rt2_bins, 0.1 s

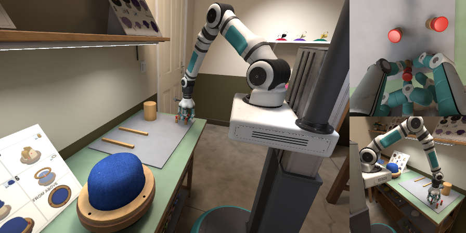R 453 -320 854, 0 0 -100, -94 -35 0, 28, tips 0 -19 148, 28 -9 146, 13 19 147, -14 19 148, 20 7 93. Base. Camera 167 740 1349, 30 -86 -40, -94 -34 2

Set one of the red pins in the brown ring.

0 128 128 128 128 128 128 230 128 128 128 128 128 128 127 127 128 130 126 127 128 128 128 128 128 128
